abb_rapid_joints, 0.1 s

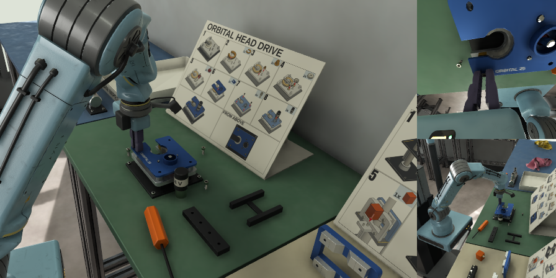R joints 6 30 62 114 -50 64 -140, 387 275 67, 0 0 -100, 25 -97 0, 8. Torso joints 423. Base. Camera 221 -458 542, 36 77 -52, 92 -40 5
MoveAbsJ [6.2,29.9,62.0,114.4,-50.1,64.4,-139.8], vmax, fine, tool0;
g_MoveTo 8.3;
Set_torso [423.3];
Set_base [0.0,0.0,0.0];

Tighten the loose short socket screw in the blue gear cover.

MoveAbsJ [5.2,28.7,60.1,114.6,-48.3,63.4,-129.8], vmax, fine, tool0;
g_MoveTo 0.0;
Set_base [0.0,-0.1,0.0];
